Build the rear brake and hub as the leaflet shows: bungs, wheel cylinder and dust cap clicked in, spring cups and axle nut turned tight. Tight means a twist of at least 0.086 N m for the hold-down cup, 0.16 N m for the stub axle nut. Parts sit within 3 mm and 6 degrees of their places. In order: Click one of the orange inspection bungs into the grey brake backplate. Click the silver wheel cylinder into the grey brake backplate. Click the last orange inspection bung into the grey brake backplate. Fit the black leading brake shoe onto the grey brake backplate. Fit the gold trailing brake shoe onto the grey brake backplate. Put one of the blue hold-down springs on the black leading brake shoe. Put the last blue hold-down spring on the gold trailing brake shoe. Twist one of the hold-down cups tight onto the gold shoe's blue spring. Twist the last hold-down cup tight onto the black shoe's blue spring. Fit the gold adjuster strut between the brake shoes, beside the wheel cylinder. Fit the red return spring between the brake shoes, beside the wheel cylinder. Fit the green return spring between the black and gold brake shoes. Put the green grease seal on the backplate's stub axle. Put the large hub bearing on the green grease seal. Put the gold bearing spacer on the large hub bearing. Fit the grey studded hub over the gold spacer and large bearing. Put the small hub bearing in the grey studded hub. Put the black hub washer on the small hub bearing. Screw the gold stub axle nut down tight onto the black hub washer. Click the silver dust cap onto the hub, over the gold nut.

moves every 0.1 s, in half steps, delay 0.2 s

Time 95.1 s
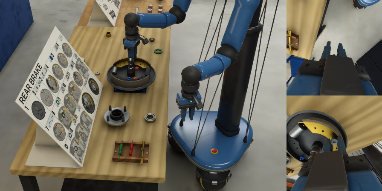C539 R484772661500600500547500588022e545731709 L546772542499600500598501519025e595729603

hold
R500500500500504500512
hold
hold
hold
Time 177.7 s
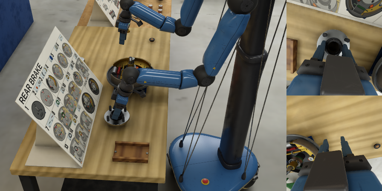C539 R469765696486599502517500599042e551735682 L465784564466594501502500600056e565734570

R503498503 L518408574
L522408593
L522414603
L519420605
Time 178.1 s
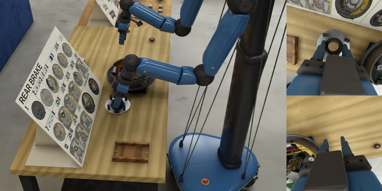C539 R469765695486599502517500599042e551735682 L467770573466594500502500600056e565734572

L519422605502502500500
L521424605
L523424606
L523426608500502502500
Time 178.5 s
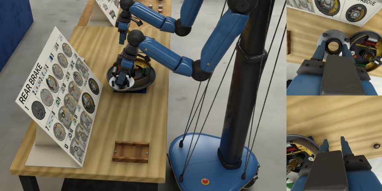C539 R469765696486599502517500599042e551735682 L471753595466594501502500600056e562733579

L524440610
L524458610502502502500
L521478599
L518490582500502500500
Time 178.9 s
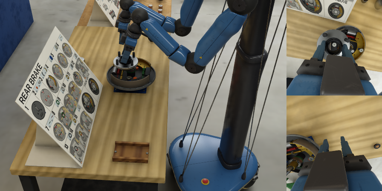C539 R469765696486599502517500599042e551735682 L476740618466594500503501600056e556729590

L513500558
L510506537
L506506518
L505502505
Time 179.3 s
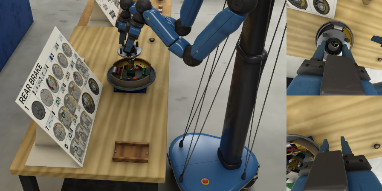C539 R469765696486599502517500599042e551735682 L479739637466594501504501600056e555726598

L504498501
hold
hold
hold
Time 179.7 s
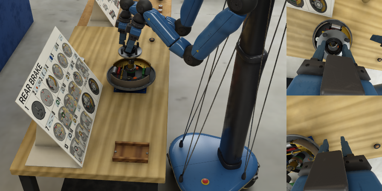C539 R469765696486599502517500599042e551735682 L480741639466594501504500600056e556726598

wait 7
L504492499
hold
hold
hold
L505510497506500501500
L505528495510498500500
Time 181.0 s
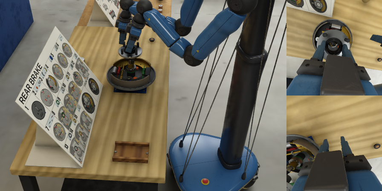C539 R469765696486599502517500599042e551735682 L480741639466594501504500600056e556726598

L506536493511498498500
L504534493511498498500
L504534493510498500500
L506530493508498500500
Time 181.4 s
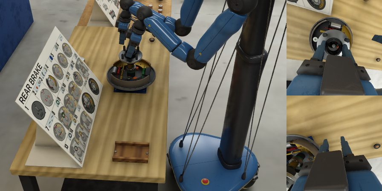C539 R469765696486599502517500599042e551735682 L480749638466594507503493600056e559729595

L505518497506500499500
L504508501
L503498505
L505494507
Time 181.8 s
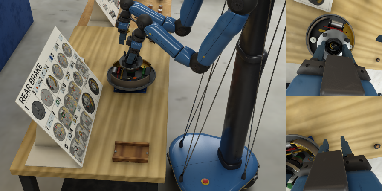C539 R469765696486599502517500599042e551735682 L480756637467593513502487599056e563731591

L504494509494500501500
L504496509489500502500
L504496509487500501500
L505496507488500499500
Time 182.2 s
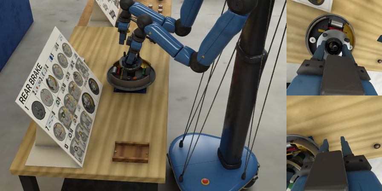C539 R469765696486599502517500599042e551735682 L480757638466594508502492600056e563731592

L505496503492500500500
L504498501
L504496499
hold
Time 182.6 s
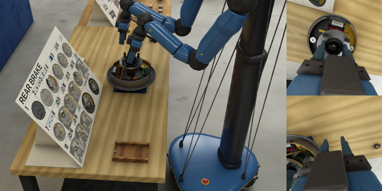C539 R469765696486599502517500599042e551735682 L480758639465594500502500600056e562730595

hold
hold
L504500501
L502510498
L504512499
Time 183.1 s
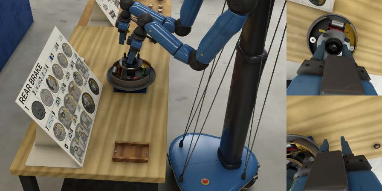C539 R469765696486599502517500599042e551735682 L480758639466594501502500600056e562730595

L504506499
hold
hold
L502494500
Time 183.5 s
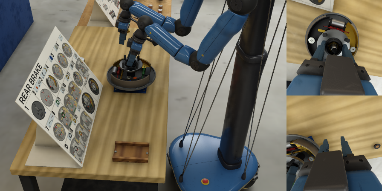C539 R469765696486599502517500599042e551735682 L480762639465594501502499600056e563731594

hold
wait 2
L500494500
hold
hold
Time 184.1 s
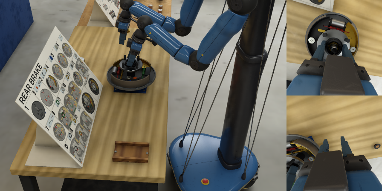C539 R469765696486599502517500599042e551735682 L480762639466594501502500600056e563730594

hold
L500500500500500500510
L500498500500500500509
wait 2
L502500498
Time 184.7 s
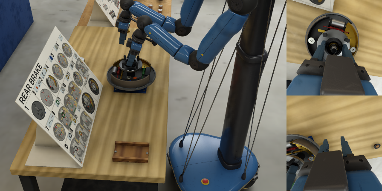C539 R469765696486599502517500599042e551735682 L480762639466594501502500600056e562730594

hold
hold
hold
hold
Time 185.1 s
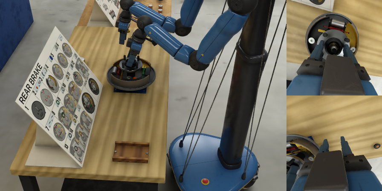C539 R469765696486599502517500599042e551735682 L480761639466594501502500600066e562730594

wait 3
L500500500
hold
hold
R480488489502496502516 L500478500
R457480474501492506500 L501456496
R428490457501490513500 L510444476500498500500
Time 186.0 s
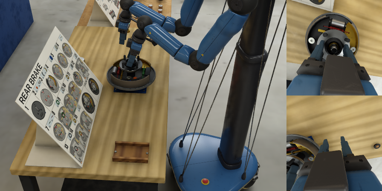C539 R469765696486599502516500599042e551735682 L480761639466594501502500600065e562730594

R403506441502486517500 L520446449500494498500
R388512432502482519500 L531470419499492496500
R385514429499482520500 L538500396499490494500
R383516428499482520500 L544518387499488494500
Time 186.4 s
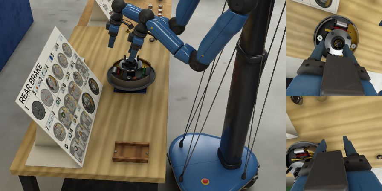C539 R451764685476597502507500600058e542733680 L483750632466594500499499600065e562730593

R385516429499482520500 L546522385499490494500
R386516431499482520500 L547522383499490494500
R390516434498484520500 L547522383499488496500
R401514441496486520500 L547522383499488496500
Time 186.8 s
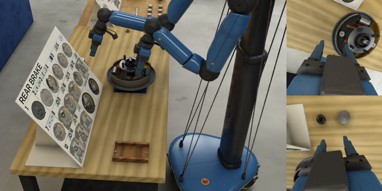C539 R425768670463593498493500600058e528726676 L492753607471596498492499600065e572735582

R419516449496486516500 L544522385499490494500
R444522465499490512500 L546522385499490494500
R466526480500494508500 L546522385499488494500
R485518493499498504500 L546522389499488494500
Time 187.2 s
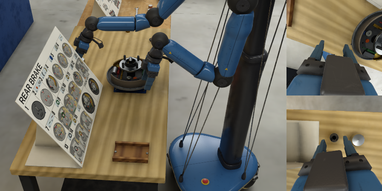C539 R405772657453588492483500598058e514716672 L502758582474597496484499599065e586738574

L541520399499490496500
L534520415499492496500
L528522432499492496500
R500500500 L518524455
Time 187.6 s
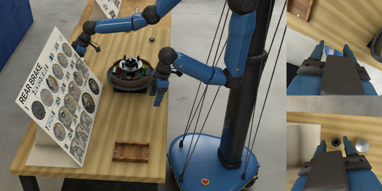C539 R402775656451587491481500598058e509712670 L511762559478597495476499597065e595738572

L510524476
L505516489
R500500500 L503506497500498500500
hold
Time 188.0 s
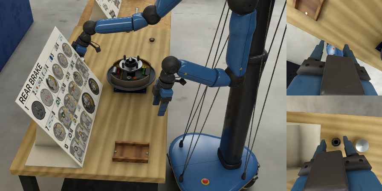C539 R402775656451587491481500598058e510712671 L515767551480598495474500597065e598738574

hold
R500500500 L500500500
R500510500e502512500 L500510500e498510500
R500526500e502528500 L500526500e498528500
R502538500e502542500 L500538500e498540500
